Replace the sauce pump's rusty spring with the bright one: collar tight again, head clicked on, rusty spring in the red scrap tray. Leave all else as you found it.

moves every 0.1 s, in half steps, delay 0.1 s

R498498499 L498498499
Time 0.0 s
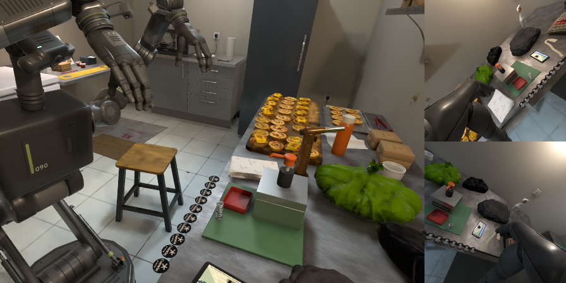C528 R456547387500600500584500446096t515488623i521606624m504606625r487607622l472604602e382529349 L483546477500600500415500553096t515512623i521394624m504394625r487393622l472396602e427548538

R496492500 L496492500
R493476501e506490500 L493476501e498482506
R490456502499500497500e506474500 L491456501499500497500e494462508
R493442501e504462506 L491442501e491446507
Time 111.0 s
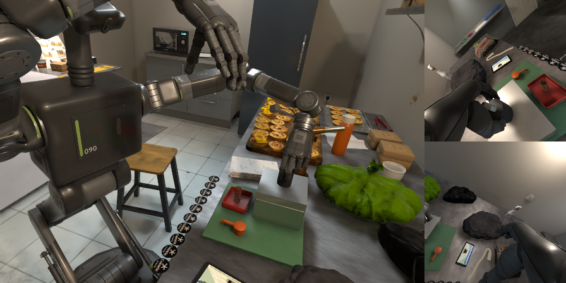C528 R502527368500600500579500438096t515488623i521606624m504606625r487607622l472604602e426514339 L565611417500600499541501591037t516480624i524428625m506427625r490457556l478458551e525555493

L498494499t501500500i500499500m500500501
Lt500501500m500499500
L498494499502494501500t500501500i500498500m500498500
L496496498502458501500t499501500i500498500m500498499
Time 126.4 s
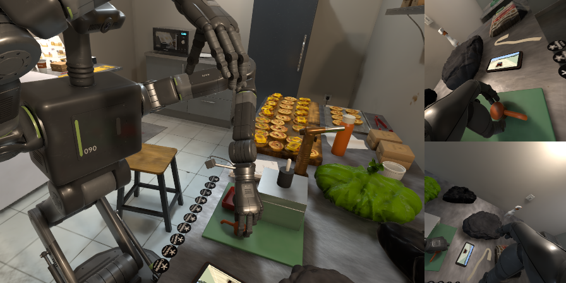C528 R502527367500600500579500438096t515488623i521606624m504606625r487607622l472604602e426514339 L529644390500600500482500598037t515480625i523428626m506428625r490460566l479461559e528551478

Lt500495500i500507500m500505500
Lt500494500i500506500m500505500
L496498498t500494500i500507500m500505500
Lt500499499i500502499m500506499
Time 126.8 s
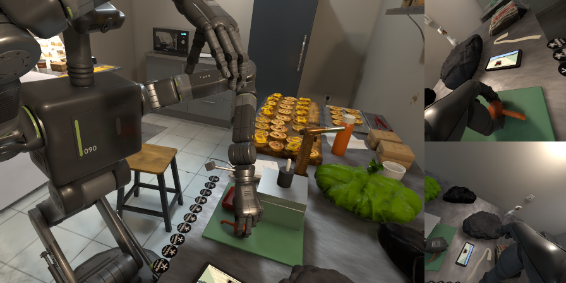C528 R502527367500600500579500438096t515488623i521606624m504606625r487607622l472604602e426514339 L529645390500600500482500598027t515476625i524435626m506433626r490460566l479461559e528552478

Lt501494499i500504499m500502499
Lt501487497i499505498m500503498r500500498l500500498
Lt502481496i499507498m500505498r500500497
Li499508498m500506498l501500497
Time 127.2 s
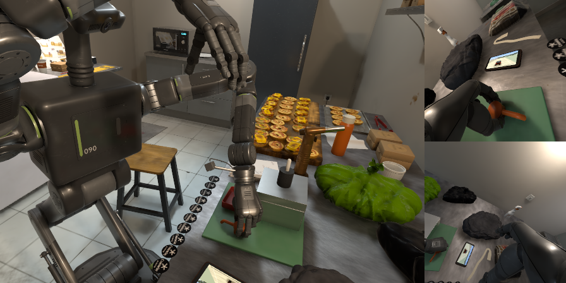C528 R502527367500600500579500438096t515488623i521606624m504606625r487607622l472604602e426514339 L529645390500600500482500598025t515474625i524435626m506434625r490460564l479460558e529552478

Lt502484496i499509498m500507498r500500497
Lr500500497l501500498
Lt502485496i498510497l500500498
L497486501500498500500t501490498i499508498m500505498r500500497l500500498
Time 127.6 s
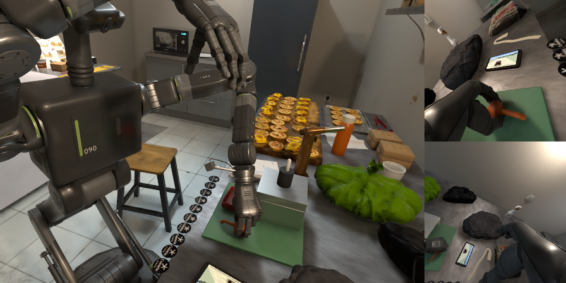C528 R502527367500600500579500438096t515488623i521606624m504606625r487607622l472604602e426514339 L529645390500600500482500598024t515474624i524435626m507434626r490460561l479460555e529552478

L497468501l500500498
L501440503500496500500i499507498r500499497l500499498e486464518
L508416506500494500500l500499498
L520400515500494500500
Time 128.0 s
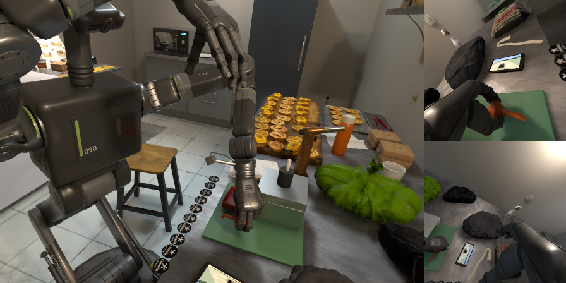C528 R502527367500600500579500438096t515488623i521606624m504606625r487607622l472604602e426514339 L531632391500600500479500598025t515475625i524435626m507434625r490459558l479459553e526546481

L529394523500494500500
L537396531500494500500t502489497r500499499l500499499
L545400536
L552406541502496501500t502486497i499508498m499506498l500499499
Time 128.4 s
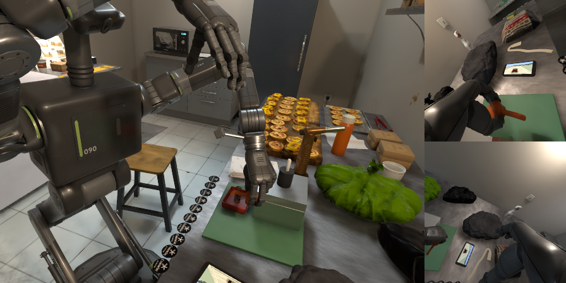C528 R502527368500600500579500438096t515488623i521606624m504606625r487607622l472604602e426514339 L538614397500600499476501597025t515475624i524435626m507434625r490458557l478459552e520540493

L558412544502494501500t502485497r499499499
L561418547t502484496i498509497m499507497
L565422551500496500500
L568430555500494500500
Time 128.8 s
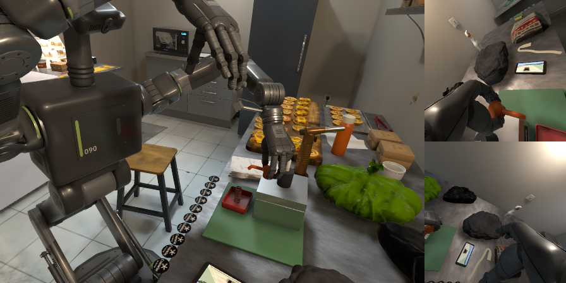C528 R502527367500600500579500438096t515488623i521606624m504606625r487607622l472604602e426514339 L551598406499600500473500596024t515474624i524435625m506434625r490458556l478458551e517542502

L569440553501494498500t501489498i499507499m500504499r500499499
L561460547503494499500i499508498
L547478537501494498500i499507498
L529500523500496500500t502488497i499508498
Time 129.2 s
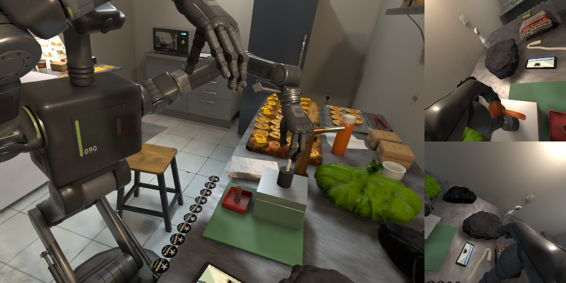C528 R502527367500600500579500438096t515488623i521606624m504606625r487607622l472604602e426514339 L563589416500600500469500595025t515475625i524435626m506434625r490457556l478458551e516543504

L513512510
L503514503
hold
hold
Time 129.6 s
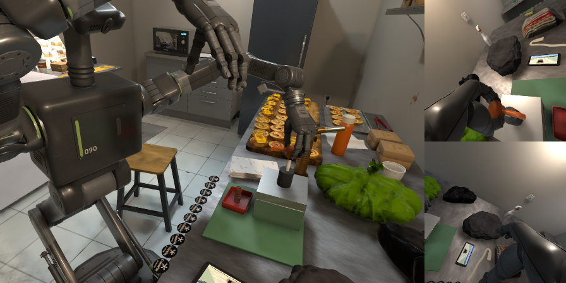C528 R502527367500600500579500438096t515488623i521606624m504606625r487607622l472604602e426514339 L565592418499600500468500595025t515474624i524435626m506434625r490457556l478458551e516544505

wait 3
L496500500t502481495i498512497m500509497r500500501
L496504500496500498500t503470489i497517494m500514494
L496506500t503468488i497518493m500515494
L496508500t503469489i498518494m500513495
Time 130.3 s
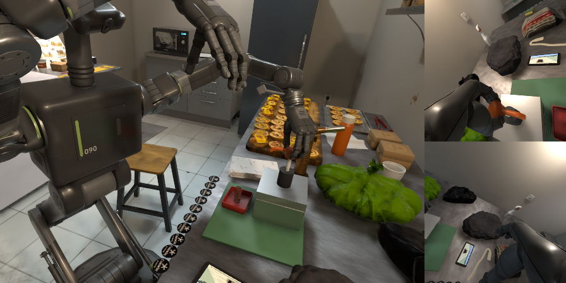C528 R502527367500600500579500438096t515488623i521606624m504606625r487607622l472604602e426514339 L565593418500600498468502595023t515473624i523435626m506435625r490457556l478458551e516545506

L496508500t503470489r500500499
L496510498m499514494
L496510498t504470489
L496510498
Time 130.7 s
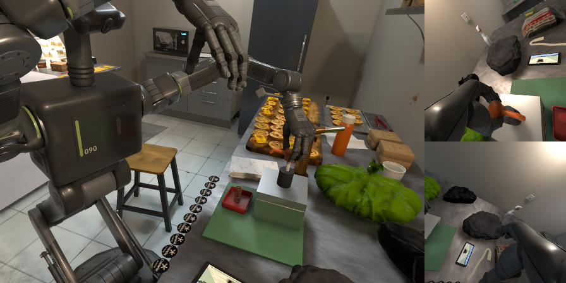C528 R502527367500600500579500438096t515488623i521606624m504606625r487607622l472604602e426514339 L565595418500600498468502595023t514473624i525436626m506435625r490457556l478458551e516546506

L497510501
L497512501t505468488i496518493m500515494
L497516501t506465486i496520492m500516493
L497520501t507461483i496522491m500518492
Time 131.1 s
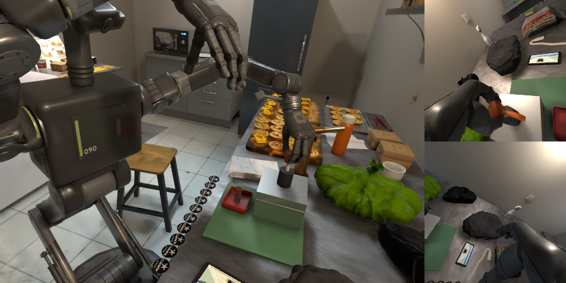C528 R501527367500600500579500438096t515488623i521606624m504606625r487607622l472604602e426514339 L565596417501600498468502595022t514473624i524436626m506435625r490457556l478458551e516547506

L499520502t507459481i496523490m499519491
L499522502
L497526501
L497528501
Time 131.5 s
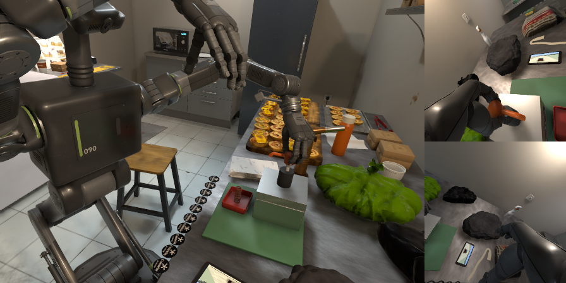C528 R501527368500600500579500438096t515488623i521606624m504606625r487607622l472604602e426514339 L565598417501600497468503595022t514472624i523436625m506435625r490457556l478458551e516547506

L498532504t506460481i498522491
L498536504
L499530502
hold
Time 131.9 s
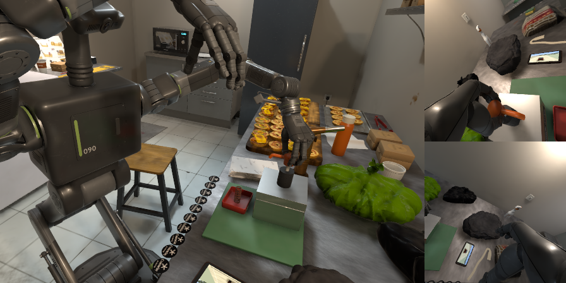C528 R501527368500600500579500438096t515488623i521606624m504606625r487607622l472604602e426514339 L565599417501600497468504595021t514472624i525436625m506435624r490457556l478458551e516548506

hold
hold
L499520502
L499510502
L499502502
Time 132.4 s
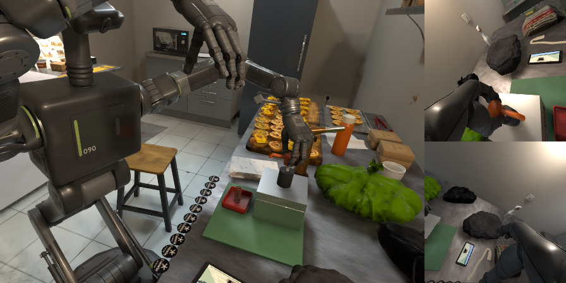C528 R501527368500600500579500438096t515488623i521606624m504606625r487607622l472604602e426514339 L565599417501600497468503595021t514472624i525436625m506435624r490457556l478458551e516547506

L497496501502500501500
L496492500
L496490500
Lt505466486i496518494m499516493l500500499
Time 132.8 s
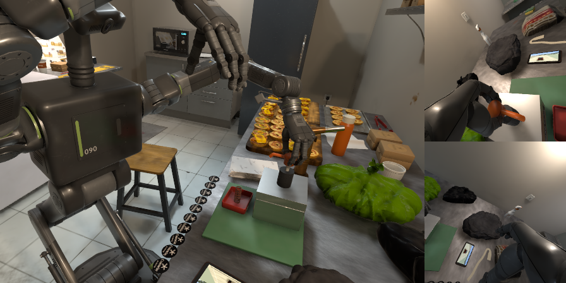C528 R502527367500600500579500438096t515488623i521606624m504606625r487607622l472604602e426514339 L565598418500600498468502595022t514472624i526436625m506435625r490457556l478458551e516547506

Lt505471489i496516495m499513494
Lt505467487i496518494m499516493
Lt506463484i496520492m500518492
Lt506460481i496523491m500519491
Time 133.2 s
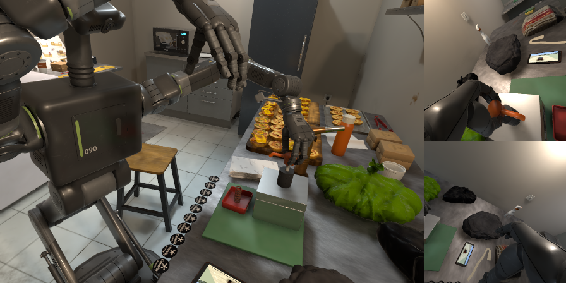C528 R502527367500600500579500438096t515488623i521606624m504606625r487607622l472604602e426514339 L565598418500600498468502595022t514472624i525436626m505435625r490457556l478458550e516547506

Lt503478493i497512496m500510496
L496496498t500501500i499500500m499500500
L496498500i499499500m499499500
Lt500501500i500498500m499498500
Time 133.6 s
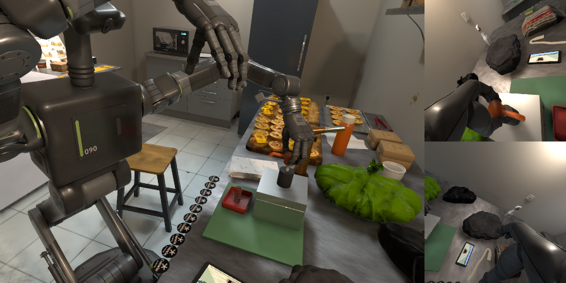C528 R502527367500600500579500438096t515488623i521606624m504606625r487607622l472604602e426514339 L565598417500600498468502595025t514474624i525435626m506434625r490457556l478458550e516547506

Lt500501500i500498500m499498500
L498498499t500502500i500497500m500498500
L497484501t501507500i499491500m500492500r500501504l501502502
L497464503t501512500i499487500m501487500r500501503l501502505
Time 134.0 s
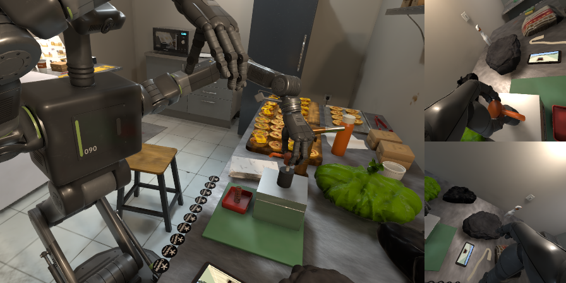C528 R502527367500600500579500438096t515488623i521606624m504606625r487607622l472604602e426514339 L565598418500600498468502595030t513476624i525432626m505431625r490457556l478458550e516547506

L493442506t501512500i499487500m501486500r500502507l500501504
L488430512t501508500m501492500r500501504l500501506e492494510
L481426525
L475432539r500500502l501501504
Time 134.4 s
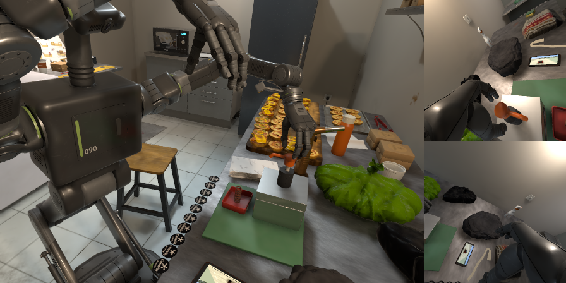C528 R502527367500600500579500438096t515488623i521606624m504606625r487607622l472604602e426514339 L564585420500600498468502595056t515489624i524418626m506417625r490459562l478461557e514545508

L467440553r500500502
L460450565r500500502
L455464570r500500502
L455478570t500499500l500500501
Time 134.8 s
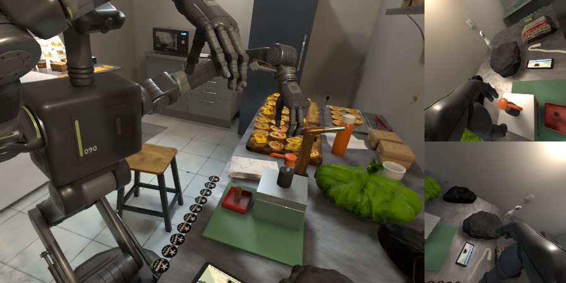C528 R502527368500600500579500438096t515488623i521606624m504606625r487607622l472604602e426514339 L557575433501600497468503595057t515489624i524417626m507417625r490459564l479461559e509551518

L461488562
L469494548r500501501
L479496530
hold
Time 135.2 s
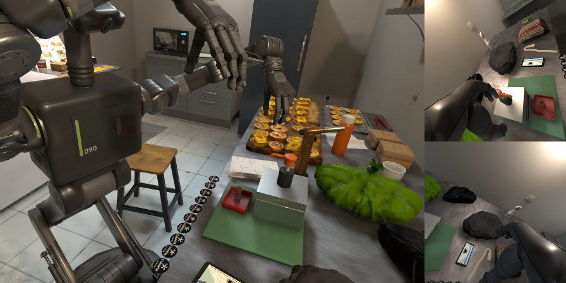C528 R502527368500600500579500438096t515488623i521606624m504606625r487607622l472604602e426514339 L551574442501600497468503595056t515489624i524417626m507417625r490460566l478461560e505561524

hold
hold
hold
hold
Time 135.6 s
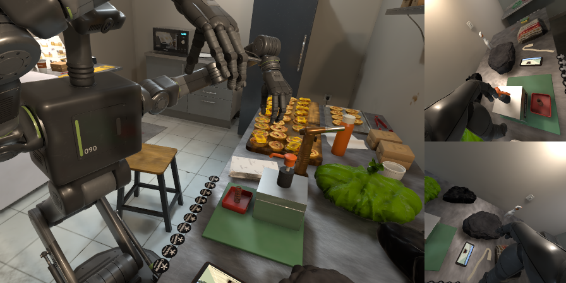C528 R502527367500600500579500438096t515488623i521606624m504606625r487607622l472604602e426514339 L550573443500600498468502595056t515489624i524417626m507417625r490460566l478461560e505561524

hold
L498498499
hold
hold
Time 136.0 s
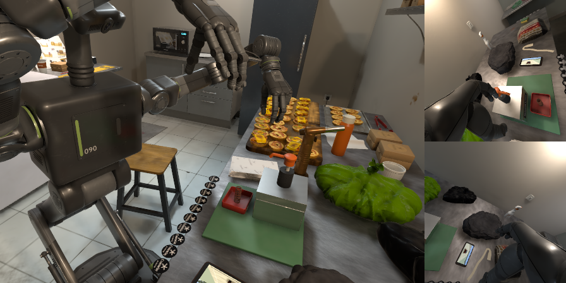C528 R502527368500600500579500438096t515488623i521606624m504606625r487607622l472604602e426514339 L550574443500600498468502595056t515489624i524417626m507417625r490460566l478461560e505561524

hold
hold
hold
hold
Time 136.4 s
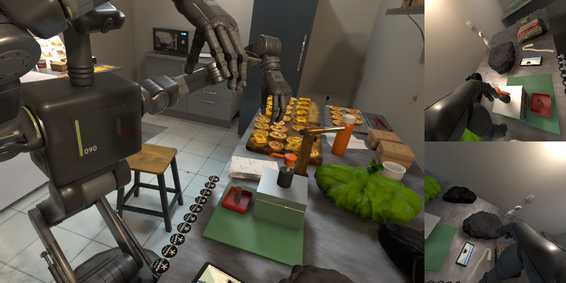C528 R502527368500600500579500438096t515488623i521606624m504606625r487607622l472604602e426514339 L550574443500600498468502595056t515489624i524417626m507417625r490460566l478461560e505561524

done
